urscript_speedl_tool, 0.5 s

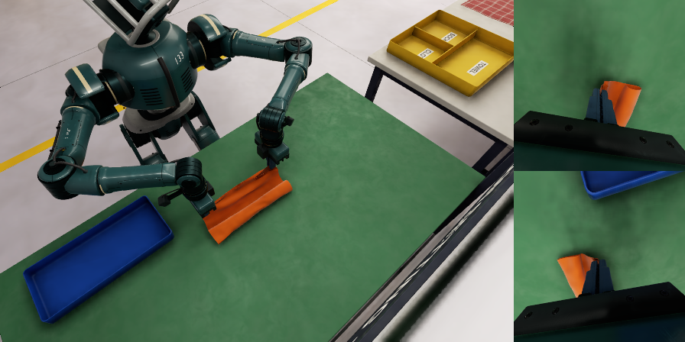R -177 836 430, 0 100 0, -61 0 80, 3. L 29 833 600, 1 100 0, 61 0 -80, 2. Base. Camera 1755, -2 82 57, 100 2 0

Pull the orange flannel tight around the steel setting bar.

speedl(in_tool([-0.001, -0.103, -0.041, 0.00, 0.00, 0.00]), a=5) # right
rq_move(254) # right
speedl(in_tool([0.001, 0.120, -0.046, 0.00, 0.00, 0.00]), a=5) # left
rq_move(255) # left
set_base([0.000, 0.000, 0.000])
